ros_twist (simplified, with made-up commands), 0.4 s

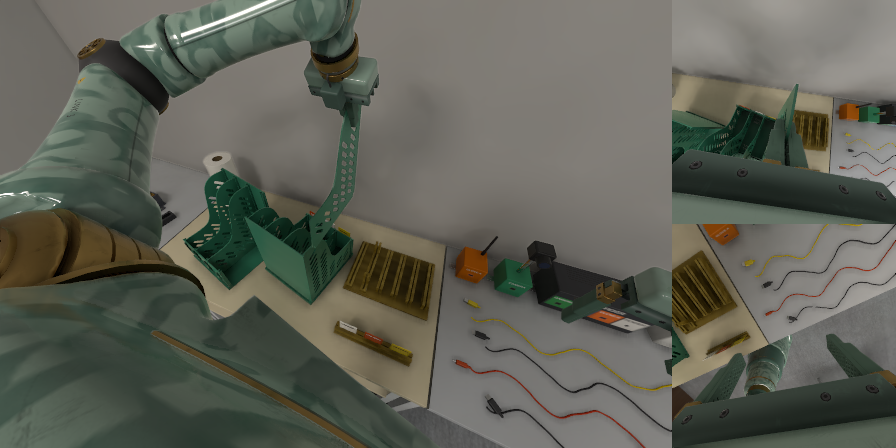R 407 -234 386, 0 0 -100, 0 -100 0, 110. L 483 296 543, 49 8 -87, 15 -99 -1, 2. Base. Head 36 48. Camera 88 46 740, 54 39 -74, 59 -81 0

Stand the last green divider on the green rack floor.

right_twist: {linear: {x: 0.000, y: 0.000, z: 0.000}, angular: {x: 0.00, y: 0.00, z: 0.00}}
right_gripper: {position: 0.110}
left_twist: {linear: {x: -0.129, y: 0.242, z: 0.067}, angular: {x: 0.00, y: -0.02, z: -0.19}}
left_gripper: {position: 0.000}
cmd_vel: {linear: {x: 0.000, y: 0.000}, angular: {z: 0.000}}
head: {pan: 0.00, tilt: 0.00}
